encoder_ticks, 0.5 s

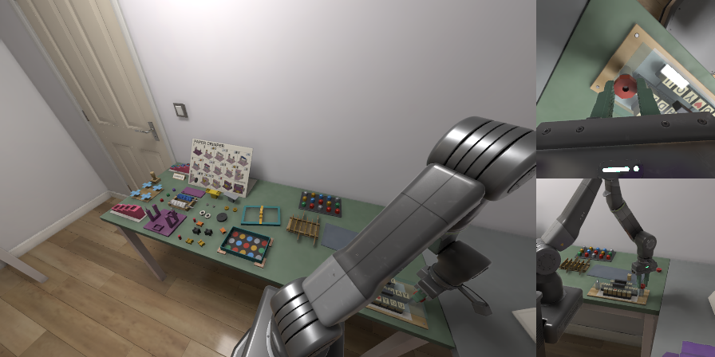R joints 47 45 98 0 37 -90, 315 -373 71, 0 0 -100, -69 73 0, 29. Torso joints 475. Base. Camera -87 27 751, 75 27 -60, 34 -94 0
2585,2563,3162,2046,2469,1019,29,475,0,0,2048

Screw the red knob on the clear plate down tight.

2585,2562,3162,2050,2469,1693,0,475,0,0,2048
